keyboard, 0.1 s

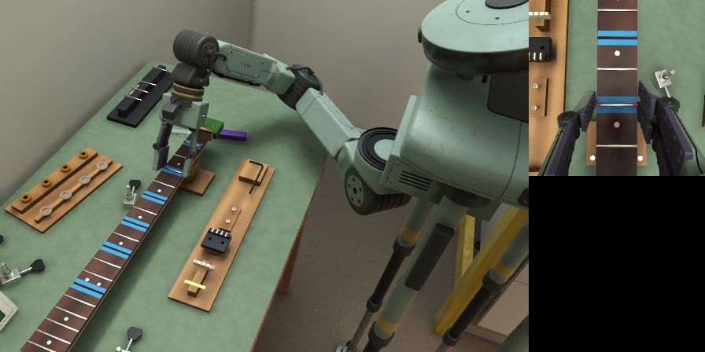R -129 734 747, -16 88 -45, -94 0 34, 48. Base. Camera 1750, 6 71 70, 100 -9 0

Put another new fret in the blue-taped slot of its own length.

> z15
